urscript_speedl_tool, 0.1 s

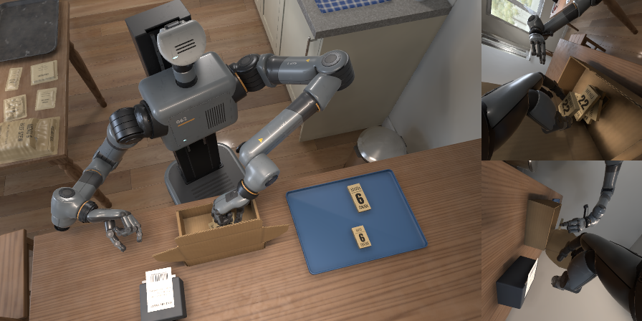R -353 999 270, 48 34 -81, 88 -14 46, 20, tips 17 22 124, 26 71 125, 6 44 75, -13 40 67. L -68 1020 335, 0 90 -44, 99 6 12, 21, tips 17 -20 123, 26 -72 125, 6 -44 67, -13 -42 60. Base. Camera 1147, -2 88 47, 100 3 0

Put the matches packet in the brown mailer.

speedl(in_tool([0.000, 0.000, 0.000, 0.00, 0.00, 0.00]), a=5) # right
rq_move(204) # right
set_thumb([0.000, 0.000, 0.000]) # right
set_index([0.000, 0.000, 0.000]) # right
set_middle([0.000, 0.000, 0.000]) # right
set_ring([0.000, 0.000, 0.000]) # right
speedl(in_tool([0.049, -0.071, 0.127, 0.07, -0.01, 0.16]), a=5) # left
rq_move(240) # left
set_thumb([0.000, -0.012, 0.000]) # left
set_index([-0.005, 0.010, -0.005]) # left
set_middle([0.000, 0.000, -0.014]) # left
set_ring([0.000, 0.000, 0.000]) # left
set_base([0.000, 0.000, 0.00])
